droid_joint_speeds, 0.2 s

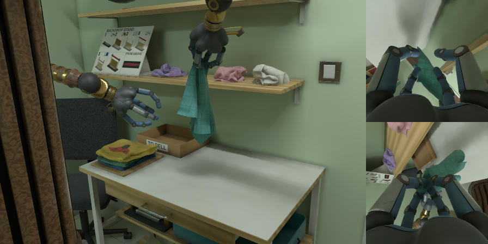R joints 54 109 -105 133 59 -31 -85, 625 -60 500, 43 52 -74, -88 5 -48, 3, tips 0 -13 174, 10 -2 172, -1 10 172, -10 0 173. L joints 78 72 -134 135 -11 -39 -24, 561 156 293, 72 -45 -53, 58 81 9, 59, tips 0 39 179, 39 0 179, 0 -40 179, -39 0 179. Torso joints 521. Base. Camera -357 -725 617, 76 59 -28, 61 -79 -4

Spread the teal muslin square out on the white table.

[-0.01, -0.01, 0.00, 0.00, -0.01, -0.01, 0.01, 1.00, 0.000, 0.000, 0.000, 0.000, 0.000, 0.000, 0.000, 0.000, 0.000, 0.000, 0.000, 0.000, 0.05, -0.05, -0.17, -0.09, -0.49, 0.15, -0.24, 0.70, 0.000, 0.000, 0.000, 0.000, 0.000, 0.000, 0.000, 0.000, 0.000, 0.000, 0.000, 0.000, 0.000, 0.000, 0.000, 0.00]
